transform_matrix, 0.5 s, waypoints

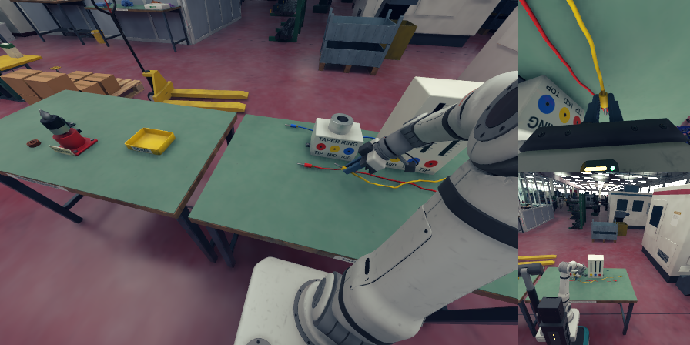R 483 -36 847, 11 45 -89, -97 23 0, 14. Base. Camera -1 170 1308, 63 17 -76, 26 -97 0
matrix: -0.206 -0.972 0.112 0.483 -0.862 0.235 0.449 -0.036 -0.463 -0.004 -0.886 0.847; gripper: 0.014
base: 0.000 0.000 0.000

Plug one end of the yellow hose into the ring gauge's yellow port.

matrix: -0.523 -0.805 0.280 0.490 -0.714 0.593 0.372 -0.024 -0.466 -0.006 -0.885 0.848; gripper: 0.000
